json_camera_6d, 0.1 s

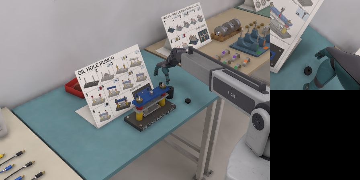R 155 -70 1840, 0 82 57, -55 -47 69, 93, tips 15 -7 122, 24 102 120, 6 102 122, -9 31 78, -19 32 73. Base. Camera 1858, 0 -82 -57
{"arm": {"position": [0.155, -0.070, 1.840], "rotation": [-0.835, 0.308, -0.457, -0.551, -0.474, 0.687], "gripper": 0.093, "thumb": [0.015, -0.007, 0.122], "index": [0.024, 0.102, 0.120], "middle": [0.006, 0.102, 0.122], "ring": [-0.009, 0.031, 0.078], "little": [-0.019, 0.032, 0.073]}, "base": [0.000, 0.000, 0.000]}

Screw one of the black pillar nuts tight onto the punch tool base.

{"arm": {"position": [0.154, -0.054, 1.850], "rotation": [-0.842, 0.299, -0.448, -0.539, -0.480, 0.692], "gripper": 0.075, "thumb": [0.015, 0.004, 0.122], "index": [0.024, 0.092, 0.122], "middle": [0.006, 0.091, 0.122], "ring": [-0.009, 0.032, 0.079], "little": [-0.018, 0.032, 0.071]}, "base": [0.000, 0.000, 0.000]}
